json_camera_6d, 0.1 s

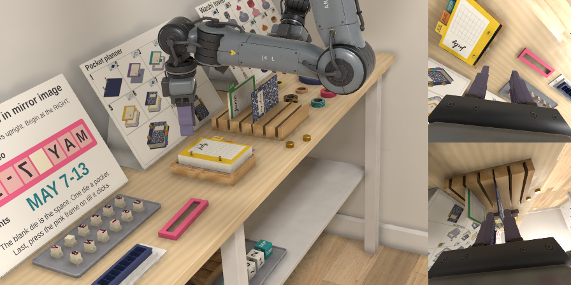R 181 -209 1886, -29 93 -20, 85 16 -50, 20. L -59 -38 1515, 9 90 43, -5 44 -90, 42. Base. Camera 770, -9 -90 -43
{"right": {"position": [0.181, -0.209, 1.886], "rotation": [0.433, 0.319, 0.843, 0.853, 0.157, -0.498], "gripper": 0.020}, "left": {"position": [-0.059, -0.038, 1.515], "rotation": [0.995, -0.055, -0.087, -0.054, 0.436, -0.898], "gripper": 0.042}, "base": [0.000, 0.000, 0.000]}

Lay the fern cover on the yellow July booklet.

{"right": {"position": [0.175, -0.189, 1.881], "rotation": [0.430, 0.310, 0.848, 0.858, 0.152, -0.491], "gripper": 0.020}, "left": {"position": [-0.058, -0.038, 1.514], "rotation": [0.995, -0.056, -0.087, -0.054, 0.437, -0.898], "gripper": 0.042}, "base": [0.000, 0.000, 0.000]}
